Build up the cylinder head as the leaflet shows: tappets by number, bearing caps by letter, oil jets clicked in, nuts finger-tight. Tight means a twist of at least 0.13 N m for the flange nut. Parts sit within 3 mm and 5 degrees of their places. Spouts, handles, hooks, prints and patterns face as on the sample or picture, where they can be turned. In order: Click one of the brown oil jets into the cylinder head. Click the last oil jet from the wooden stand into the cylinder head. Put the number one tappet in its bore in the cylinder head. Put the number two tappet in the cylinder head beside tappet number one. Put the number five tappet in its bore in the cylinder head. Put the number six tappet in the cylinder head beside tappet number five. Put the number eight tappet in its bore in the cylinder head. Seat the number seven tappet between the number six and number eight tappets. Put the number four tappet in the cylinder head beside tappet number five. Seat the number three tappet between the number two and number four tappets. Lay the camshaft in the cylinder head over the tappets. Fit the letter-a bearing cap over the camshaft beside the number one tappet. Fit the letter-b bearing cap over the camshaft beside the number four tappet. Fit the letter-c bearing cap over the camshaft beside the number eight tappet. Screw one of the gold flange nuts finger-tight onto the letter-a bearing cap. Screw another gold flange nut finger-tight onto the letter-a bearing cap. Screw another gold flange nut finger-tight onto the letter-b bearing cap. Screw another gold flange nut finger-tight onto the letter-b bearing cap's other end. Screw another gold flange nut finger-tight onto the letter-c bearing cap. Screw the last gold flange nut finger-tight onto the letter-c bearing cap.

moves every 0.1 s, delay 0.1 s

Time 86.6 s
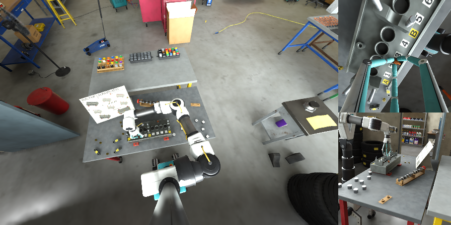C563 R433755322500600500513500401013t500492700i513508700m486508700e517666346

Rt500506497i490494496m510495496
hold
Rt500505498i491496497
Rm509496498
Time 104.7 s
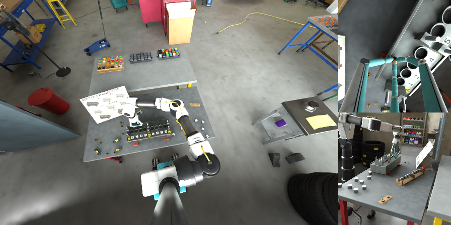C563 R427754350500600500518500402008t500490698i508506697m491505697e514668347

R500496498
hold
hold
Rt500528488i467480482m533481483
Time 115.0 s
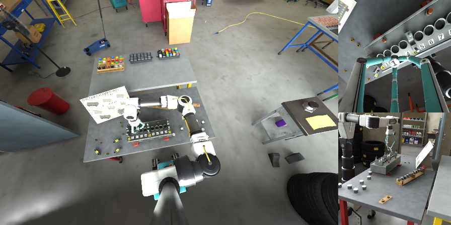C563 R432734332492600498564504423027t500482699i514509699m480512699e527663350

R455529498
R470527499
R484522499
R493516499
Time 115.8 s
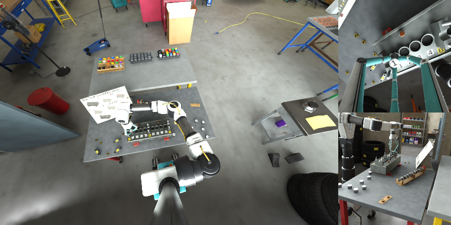C563 R417746332492600499565505424027t500482699i514509699m480512699e511669344

Ri478489491m525486490
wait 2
R499501500500498500500
R498504501500497500500
R498508501500496500500
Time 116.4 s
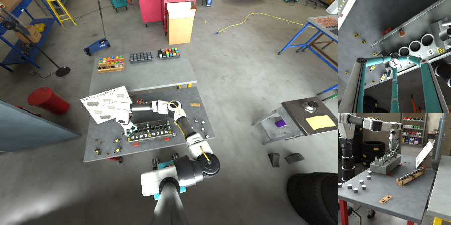C563 R417746332491600499565505424027t500482699i515509699m480512699e511669344

R498511501500497500500
R499513500500498500500
R499514499
R499512499
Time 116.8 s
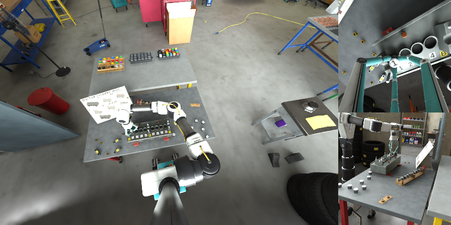C563 R416750333492600498568505427027t500482699i515509699m480512699e511671343

R499510499
hold
hold
hold
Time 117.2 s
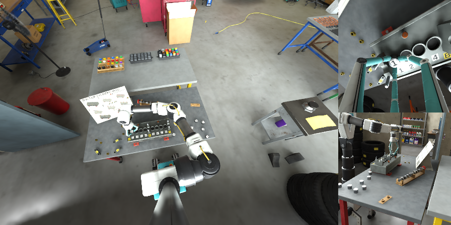C563 R416753333491600498568505427026t500482699i514509699m480512699e510673343

Rt500508498i489495497m513493496
Rt500501500i500500501m501500500
R499499499t500499500i501501500m499501500
R500495499t500499500i502501500m499501500
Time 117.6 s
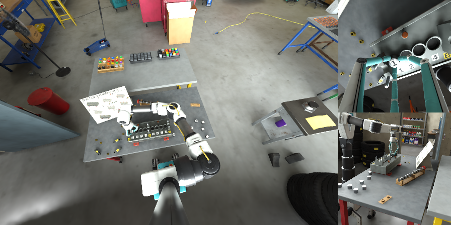C563 R416753333491600498568505427028t500481699i515509699m479512699e510673343

R500485499t500498500i502501500m499501500
R502473499t500498500i502501500m499501500
R509462498500499500500t500494500i506503501m497502500
R519458498500498500500i506503501m498501500
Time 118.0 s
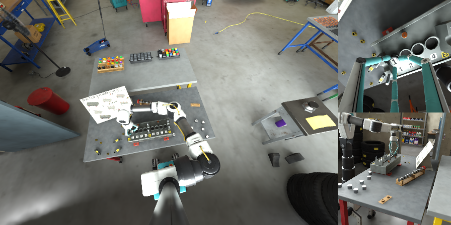C563 R416750333491600498568505427033t500478699i517510699m477514700e511671343

R535461498500496499500m500499500
R550468497500495499500i503501500
R565479496501493499500m501499500
R575488496501492499500
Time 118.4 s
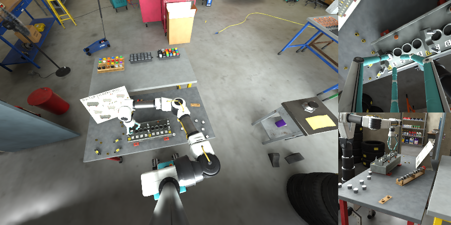C563 R426737333492600498571505429041t500473699i523513700m476514700e520665348

R581495496501492498500
R583500496500492498500
R582504496500492498500
R582506495500491498500
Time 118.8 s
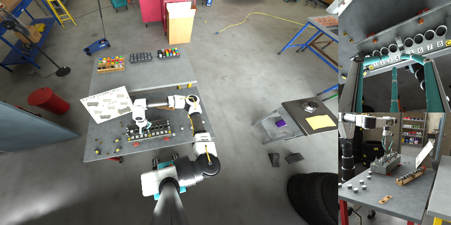C563 R451734332492600499577506436042t500473699i524514699m476514700e543663352

R581508495500491498500
R581509495500491497500e580497485
R581509496500492497500
R581510496501492498500
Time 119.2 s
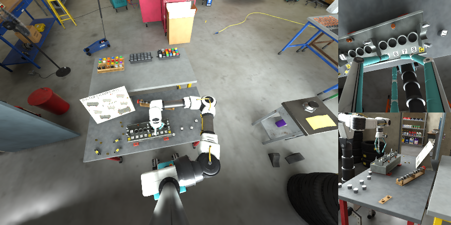C563 R478737331493600499583505444042t500473699i524514699m476514700e569663350

R581511495501492498500
R581513495500492498500
R580515495500492498500
R580517496500492498500
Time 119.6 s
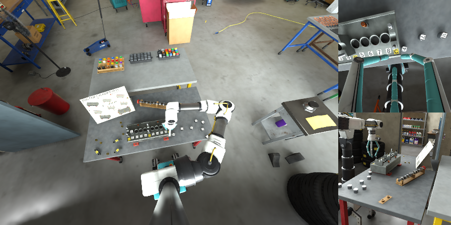C563 R505741330495600500588504452042t500473699i524514699m476514700e596663339

R579519495501492498500
R579519495501492498500
R579520495500492498500
R579520496500492498500
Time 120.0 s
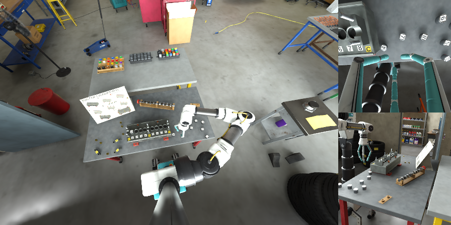C563 R531748329497600500592503460042t500473699i524514699m476514700e620662318

R579520496500491498500
R580520496501491498500
R580520496501492498500
R579520496501492499500
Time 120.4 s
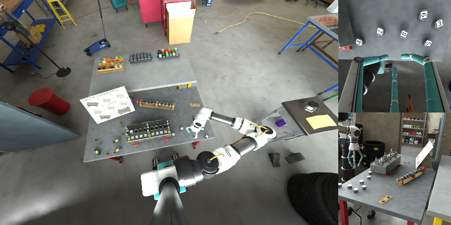C563 R557755328498600499595502469042t500473699i524514699m476514700e636658292

R576521496501492499500e515484437
R571521496501492499500e510488446
R559520496500494498500
R546518497500495499500
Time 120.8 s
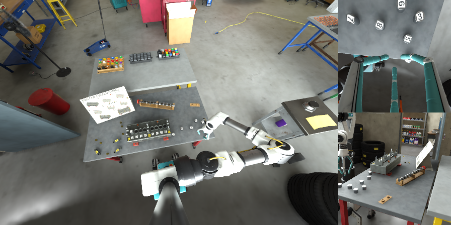C563 R583762328499600500598501478042t500473699i524514699m476514700e641653271

R528515498500497499500
R516512499
hold
hold
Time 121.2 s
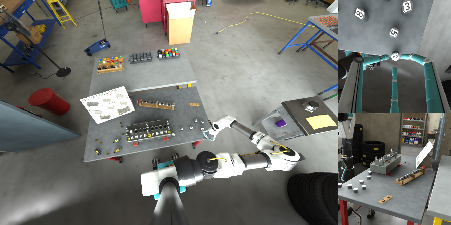C563 R595768327500600500598500482042t500473699i524514699m476514700e642651265

R499500499
hold
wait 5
R498498500
hold
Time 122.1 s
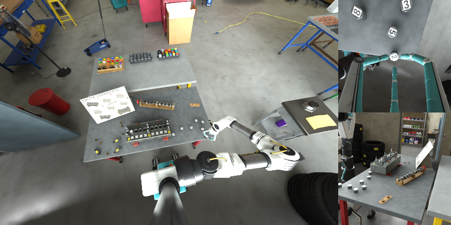C563 R596769327500600500598500482042t500473699i524514699m476514700e642651266

hold
hold
R499504499t500499500
R499511499
R498520499
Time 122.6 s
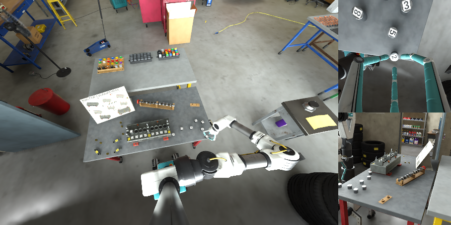C563 R595769328500600500598500482042t500473699i524514699m476514700e642651266

R498525499500499500500
R498522499
R499516499
R500508499
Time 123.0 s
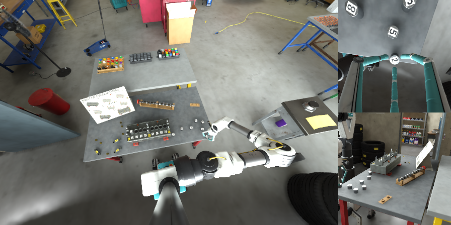C563 R595776327500600500599500483042t500472699i524514699m476514700e641653271

R499503499
hold
hold
hold
